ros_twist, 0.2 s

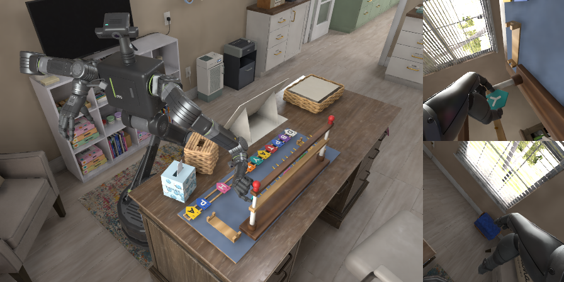R 430 76 1148, 0 0 -100, 100 0 0, 96, tips 15 -12 123, 21 106 124, 4 106 125, -13 107 122, -28 104 102. L 268 740 919, 28 87 -41, -95 30 0, 26, tips 15 -19 124, 15 -75 125, 7 -45 63, -10 -42 56, -22 -42 51. Base. Camera 1067 950 1838, -70 -35 -62, -43 90 -1

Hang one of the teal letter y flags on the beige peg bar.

right_twist: {linear: {x: 0.000, y: 0.000, z: 0.000}, angular: {x: 0.00, y: 0.00, z: 0.00}}
right_gripper: {position: 0.096}
right_thumb: {thumb_x: 0.000, thumb_y: 0.000, thumb_z: 0.000}
right_index: {index_x: 0.000, index_y: 0.000, index_z: 0.000}
right_middle: {middle_x: 0.000, middle_y: 0.000, middle_z: 0.000}
right_ring: {ring_x: 0.000, ring_y: 0.000, ring_z: 0.000}
right_little: {little_x: 0.000, little_y: 0.000, little_z: 0.000}
left_twist: {linear: {x: 0.003, y: 0.015, z: -0.005}, angular: {x: 0.00, y: 0.00, z: 0.00}}
left_gripper: {position: 0.011}
left_thumb: {thumb_x: 0.000, thumb_y: 0.000, thumb_z: 0.000}
left_index: {index_x: 0.000, index_y: 0.000, index_z: 0.000}
left_middle: {middle_x: 0.000, middle_y: 0.000, middle_z: 0.000}
left_ring: {ring_x: 0.000, ring_y: 0.000, ring_z: 0.000}
left_little: {little_x: 0.000, little_y: 0.000, little_z: 0.000}
cmd_vel: {linear: {x: 0.000, y: 0.000}, angular: {z: 0.00}}
